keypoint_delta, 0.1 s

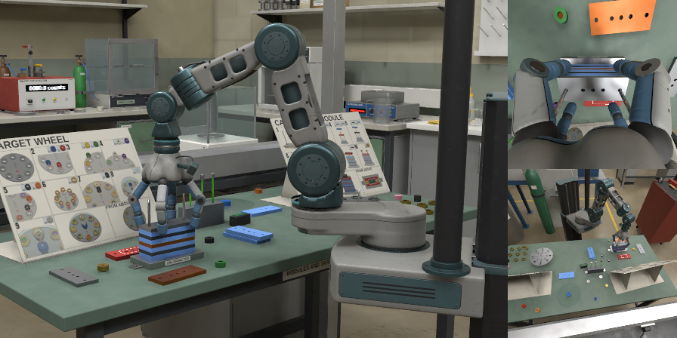R -194 390 1616, 0 100 0, -100 0 5, 101, tips 0 -60 157, 60 0 158, 0 60 157, -60 0 157. Base. Camera 1342, 0 16 99, 100 -1 0

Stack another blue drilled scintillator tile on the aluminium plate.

R500481500495501500504501500t500500500i500500500m500499500r500500500 B500500500
